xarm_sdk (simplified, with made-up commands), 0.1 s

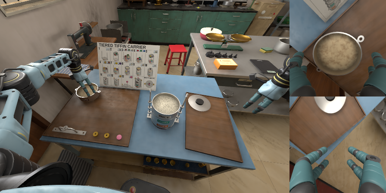R 564 -372 175, 0 0 -100, 79 -62 0, 49, tips 19 -32 131, 19 33 131, -19 32 131, -19 -32 131. L 534 532 78, 0 0 -100, -52 -85 0, 112, tips 19 83 120, 19 -83 120, -19 -84 120, -19 84 120. Base. Head 16 48. Camera 130 22 581, 64 18 -75, 27 -96 0
right.set_servo_cartesian([563.6, -372.0, 174.8, 180.0, -0.1, 52.0])
right.set_gripper_position(371)
right.move_thumb(18.7, -32.4, 130.9)
right.move_index(18.6, 32.6, 131.1)
right.move_middle(-18.6, 32.1, 131.0)
right.move_ring(-18.6, -31.8, 130.8)
left.set_servo_cartesian([534.4, 531.5, 78.5, 179.8, 0.1, -31.6])
left.set_gripper_position(850)
left.move_thumb(19.0, 82.8, 120.4)
left.move_index(18.6, -83.5, 120.1)
left.move_middle(-18.6, -83.8, 119.9)
left.move_ring(-18.6, 83.5, 120.1)
base.move(0.0, 0.0, 0.0)
head.move(15.8, 48.1)

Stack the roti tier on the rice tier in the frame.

right.set_servo_cartesian([563.4, -372.1, 174.8, 180.0, -0.1, 52.0])
right.move_index(18.6, 31.9, 130.6)
right.move_middle(-18.6, 31.8, 130.9)
right.move_ring(-18.6, -31.9, 130.7)
left.set_servo_cartesian([534.5, 531.8, 55.7, 180.0, -0.1, -31.6])
left.move_thumb(19.0, 83.9, 119.6)
left.move_index(18.6, -84.1, 119.6)
left.move_ring(-18.6, 84.3, 119.5)
